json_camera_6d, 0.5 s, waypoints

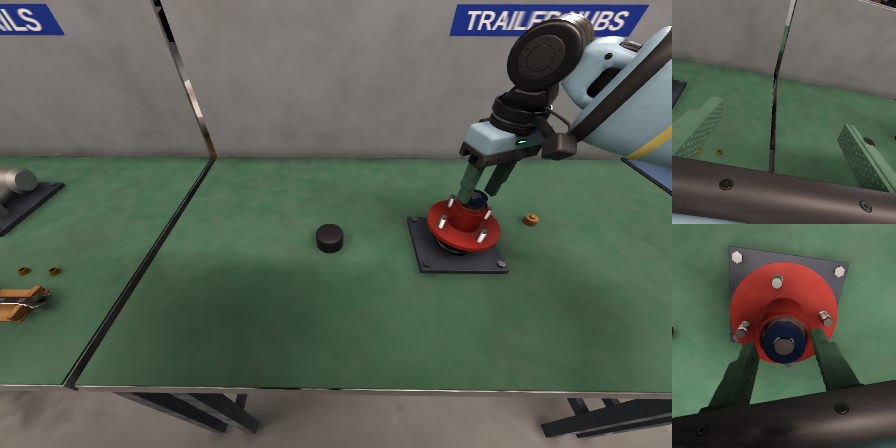R 251 -57 454, -1 70 72, -94 24 -24, 51. L -441 -67 120, 11 -39 92, 99 6 -9, 110. Base. Camera 428, 0 -70 -71
{"right": {"position": [0.251, -0.057, 0.454], "rotation": [0.340, 0.675, -0.655, -0.940, 0.239, -0.242], "gripper": 0.051}, "left": {"position": [-0.441, -0.067, 0.120], "rotation": [0.021, -0.920, -0.391, 0.994, 0.061, -0.091], "gripper": 0.110}, "base": [0.000, 0.000, 0.000]}

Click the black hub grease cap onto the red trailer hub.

{"right": {"position": [0.250, -0.066, 0.446], "rotation": [0.341, 0.675, -0.654, -0.940, 0.238, -0.244], "gripper": 0.051}, "left": {"position": [-0.441, -0.067, 0.120], "rotation": [0.021, -0.920, -0.390, 0.994, 0.061, -0.092], "gripper": 0.110}, "base": [0.001, 0.000, 0.000]}
